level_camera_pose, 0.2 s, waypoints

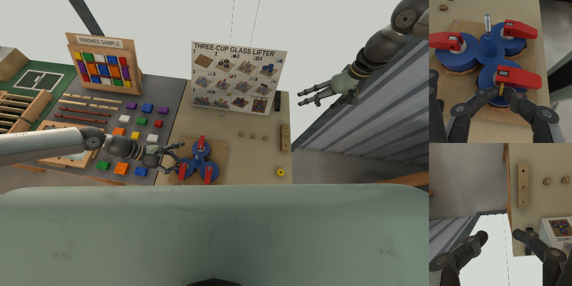R 427 495 395, 0 100 1, -99 0 17, 35, tips 0 -27 145, 23 102 129, 0 25 146, -23 103 129. L -162 664 212, 72 69 -6, -8 0 -100, 3, tips 0 12 145, 23 -89 139, 0 -9 148, -23 -89 139. Base. Camera 723, 0 91 42, 100 0 0
R607624349500600501401500517035t500500500i500500500m500500500r500500500 L459666303572569494492500400003t500500500i500500500m500500500r500500500 B500500500

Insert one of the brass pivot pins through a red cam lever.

Rt500501500 L459666303572569494492500400004i500501500m500500499r500501500
